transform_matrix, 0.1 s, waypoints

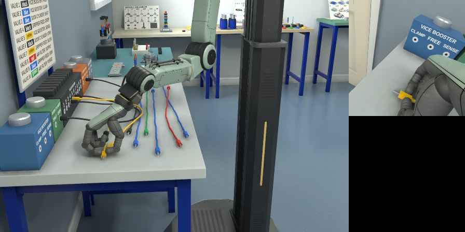R 458 410 850, -1 26 -97, 100 5 0, 1, tips 23 40 127, 25 69 130, 8 52 86, -13 48 77. Base. Camera 275 1443 1357, -3 -94 -35, -100 4 -1
matrix: -0.051 0.999 -0.013 0.458 0.965 0.052 0.258 0.410 0.258 0.001 -0.966 0.850; gripper: 0.001; thumb: 0.023 0.040 0.127; index: 0.025 0.069 0.130; middle: 0.008 0.052 0.086; ring: -0.013 0.048 0.077
base: 0.000 0.000 0.000

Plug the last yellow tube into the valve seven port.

matrix: -0.037 0.999 -0.009 0.458 0.966 0.038 0.255 0.410 0.255 0.001 -0.967 0.889; gripper: 0.000; thumb: 0.023 0.046 0.127; index: 0.025 0.064 0.128; middle: 0.008 0.053 0.080; ring: -0.013 0.048 0.071
